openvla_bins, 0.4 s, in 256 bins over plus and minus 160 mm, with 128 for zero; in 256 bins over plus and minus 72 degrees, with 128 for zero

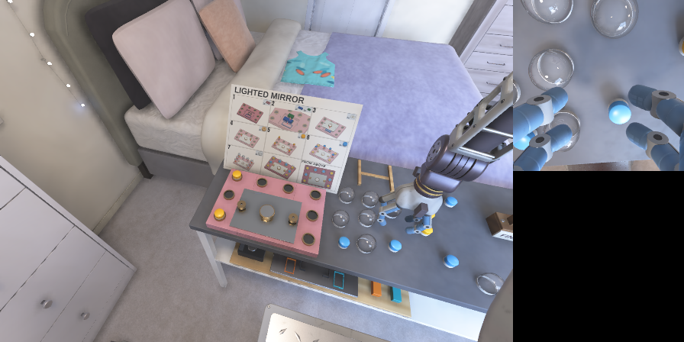R 390 136 650, -1 65 76, 94 27 -22, 50, tips 18 -33 146, 18 33 147, -18 33 147, -18 -33 146. Base. Camera 672, 0 -64 -76

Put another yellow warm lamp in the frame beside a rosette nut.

205 137 131 128 130 129 102 128 128 128 128 128 128 128 128 128 128 128 128 128 128 128
